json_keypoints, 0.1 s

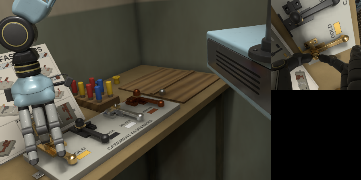R 250 648 61, -7 -2 -100, -95 -31 7, 19, tips 0 -23 158, 30 112 167, 0 19 160, -30 115 165. Base. Camera -372 403 401, 94 -1 -35, -6 -99 -11
{"arm": {"points": [258.2, 650.0, 181.1, 268.7, 653.6, 60.0, 231.9, 641.5, 62.7], "thumb": [0.0, -23.4, 157.6], "index": [30.3, 112.3, 167.2], "middle": [0.0, 18.8, 160.0], "ring": [-30.3, 115.4, 164.8]}, "base": [0.0, 0.0, 0.000]}

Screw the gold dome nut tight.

{"arm": {"points": [259.3, 646.0, 180.8, 263.1, 645.5, 60.2, 239.2, 649.0, 61.9], "thumb": [0.0, -19.1, 155.8], "index": [30.3, 114.7, 165.2], "middle": [0.0, 9.8, 155.9], "ring": [-30.3, 112.7, 166.6]}, "base": [-0.1, 0.0, 0.000]}
